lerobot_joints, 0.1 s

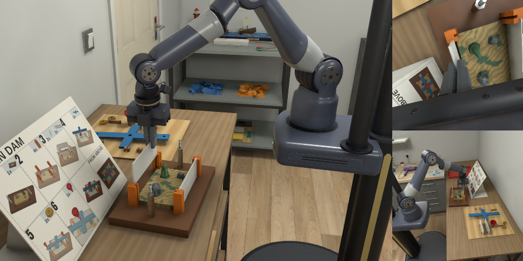R joints -34 51 68 -4 64 -53, 514 287 979, 0 -7 -100, -100 3 0, 3. Torso joints 585. Base. Camera 161 1254 1492, 20 -89 -42, -97 -22 1
{"j1.pos": -33.7, "j2.pos": 51.3, "j3.pos": 67.6, "j4.pos": -3.8, "j5.pos": 63.6, "j6.pos": -53.0, "grip.pos": 3, "t1.pos": 584.9, "forward.pos": 0.0, "left.pos": 0.0, "turn_left.pos": 0.0}

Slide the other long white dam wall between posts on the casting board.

{"j1.pos": -33.7, "j2.pos": 52.0, "j3.pos": 67.7, "j4.pos": -3.9, "j5.pos": 62.8, "j6.pos": -52.9, "grip.pos": 0, "t1.pos": 584.9, "forward.pos": 0.1, "left.pos": -0.2, "turn_left.pos": 0.0}
